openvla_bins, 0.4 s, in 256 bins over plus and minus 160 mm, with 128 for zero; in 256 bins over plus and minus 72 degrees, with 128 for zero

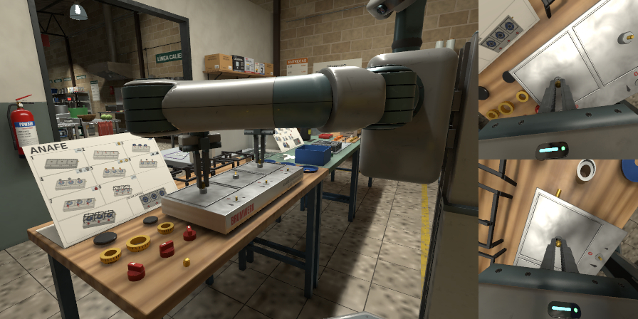R 93 4 1165, 3 97 22, 95 5 -32, 13. L -122 81 861, 3 97 23, 87 -14 47, 13. Base. Camera 375, -3 -97 -23

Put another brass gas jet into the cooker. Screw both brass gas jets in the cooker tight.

128 128 128 128 143 132 0 129 128 128 129 146 132 0 128 128 128
